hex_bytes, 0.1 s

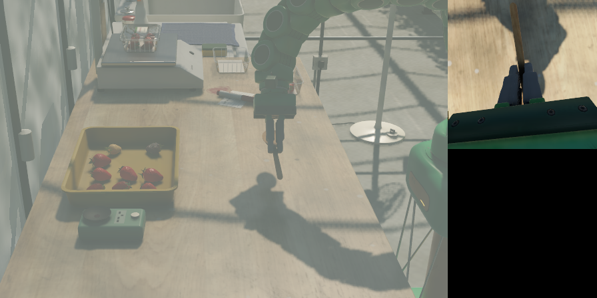R 126 655 1350, 1 80 -60, -100 -1 -3, 10. Camera 745, 1 44 90, 100 -1 0

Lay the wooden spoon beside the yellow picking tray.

7948CF7AA7837FC89BFF0
